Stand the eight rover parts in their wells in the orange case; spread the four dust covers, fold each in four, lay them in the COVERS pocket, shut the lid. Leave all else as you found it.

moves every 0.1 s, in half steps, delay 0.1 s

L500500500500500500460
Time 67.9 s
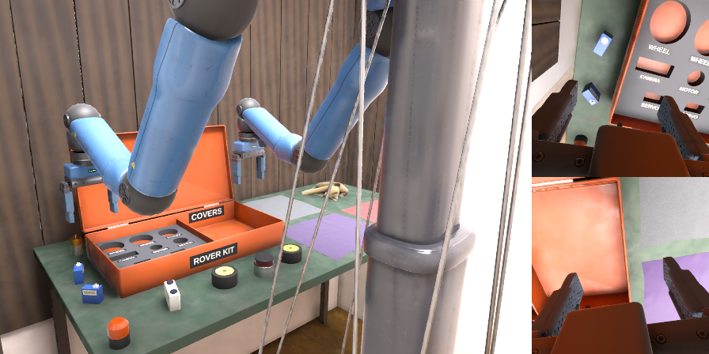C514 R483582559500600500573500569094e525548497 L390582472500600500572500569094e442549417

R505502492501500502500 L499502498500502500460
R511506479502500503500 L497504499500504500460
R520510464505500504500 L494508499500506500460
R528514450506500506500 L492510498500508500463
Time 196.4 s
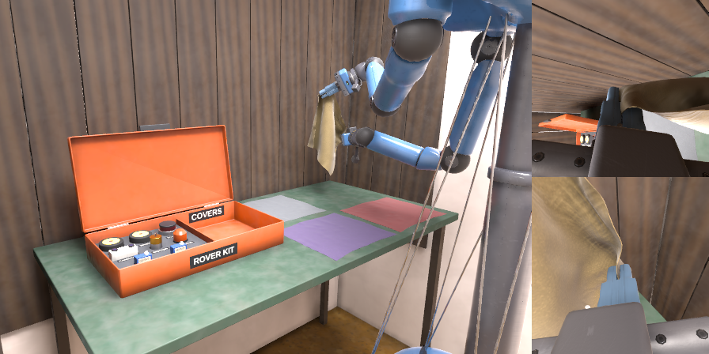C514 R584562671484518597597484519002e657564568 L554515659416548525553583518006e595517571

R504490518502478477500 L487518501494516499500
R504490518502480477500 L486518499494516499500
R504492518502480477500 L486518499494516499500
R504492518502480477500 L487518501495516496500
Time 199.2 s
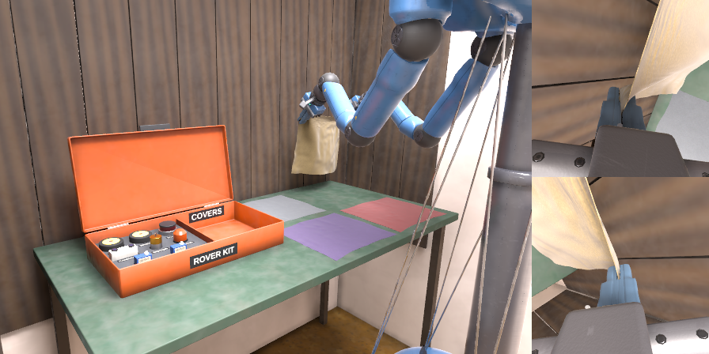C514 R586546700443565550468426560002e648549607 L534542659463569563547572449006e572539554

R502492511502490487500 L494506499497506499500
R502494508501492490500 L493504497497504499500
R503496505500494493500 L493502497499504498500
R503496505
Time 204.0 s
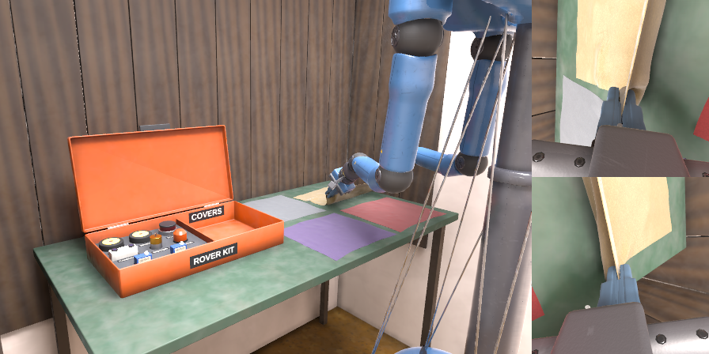C514 R616614665445570545456429555002e669565563 L562613623467570564544571445006e585564507

R526524484 L512528469
R519514493 L505518478
R513506499 L499510484
L495506489
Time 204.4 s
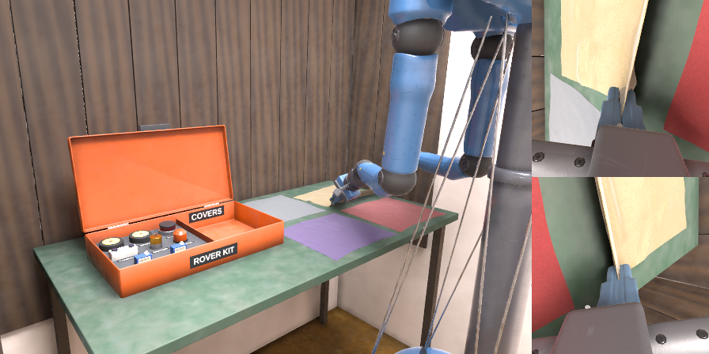C514 R619619661445570545456429555002e670565558 L566618619467570564544571445006e586565503

hold
R507498507
R509498506 L494502490
R514496501503504498500 L500502481
R519496493 L505504474
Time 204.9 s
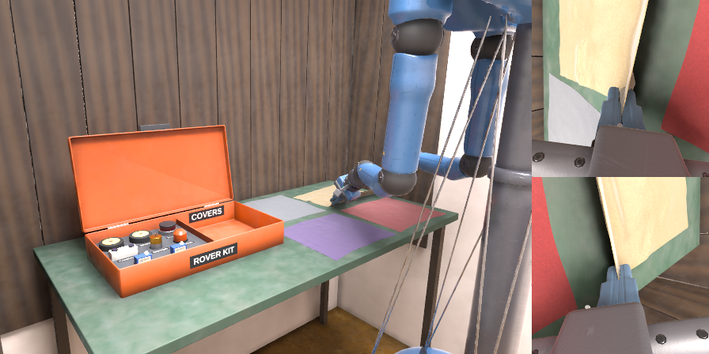C514 R620619661445570545456429555002e670565557 L566618619467570564544571445006e586565502

R521496492 L507504472
R518496496 L505504474
R514498503
hold
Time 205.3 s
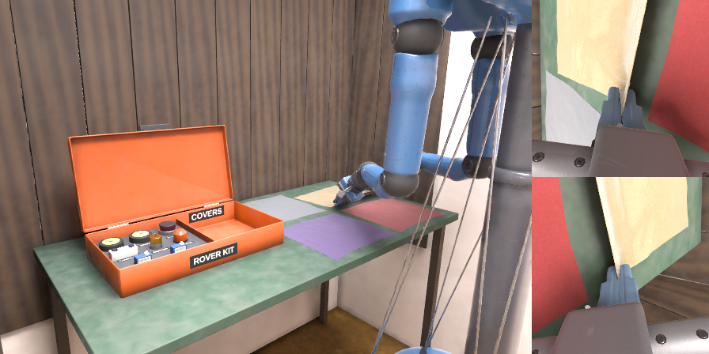C514 R622619658445570546456429555002e671565554 L568619615467570564544571445006e586565499

hold
hold
R510496508
R510496508502504499520 L493502488498500501516
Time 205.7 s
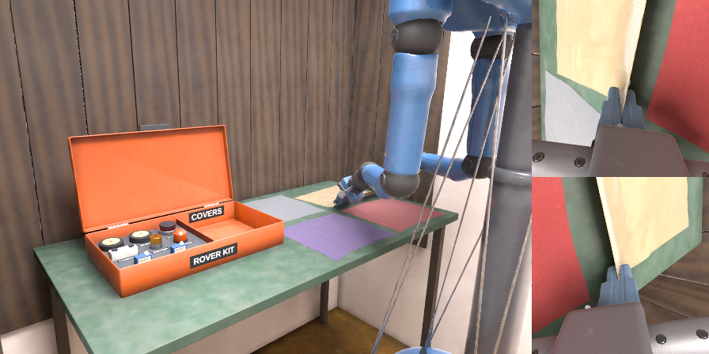C514 R622619658445570546456429555002e671565554 L569619615467570564544571445006e586565498

hold
hold
hold
hold
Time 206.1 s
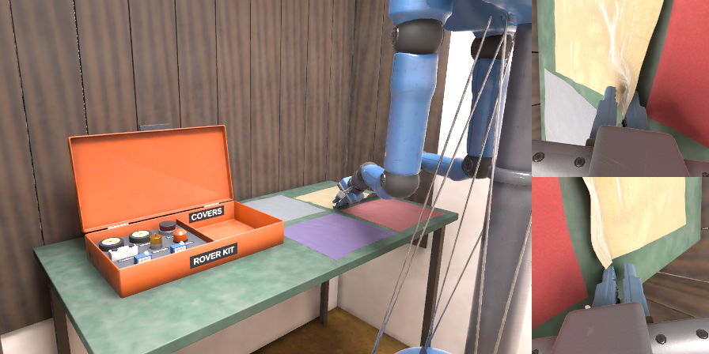C514 R623619659446570547456429555017e671565554 L568619614466570563544571445020e586565498

hold
hold
hold
R505486492 L505488497
R511470484 L510476489
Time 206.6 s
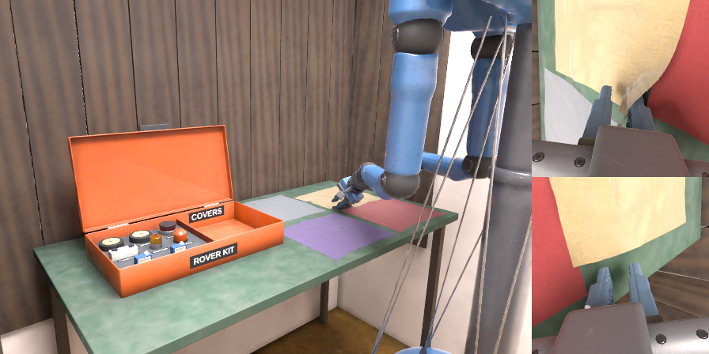C514 R623619659446570547456429555022e671565554 L568619613467570563544571445022e586565497

R518452475 L516460481
R522442468500502500500 L520450476499498498500
R521454469493512500500 L523454472497494495500
R516470476486520499500 L520462471495488489500
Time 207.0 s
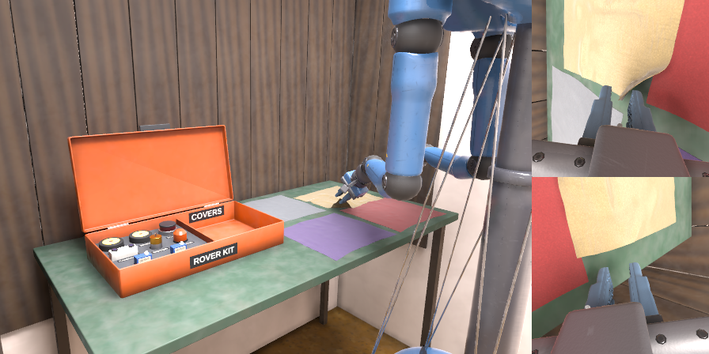C514 R627609654447570548456429556022e672565547 L571611610467570563544570445022e586565493

R513482483481526500500 L518476475493482485500
R511488484480528498500 L515484482491478482500
R511488484480528498500 L515486482491476482500
R512488481479528501500 L515488479491476482500
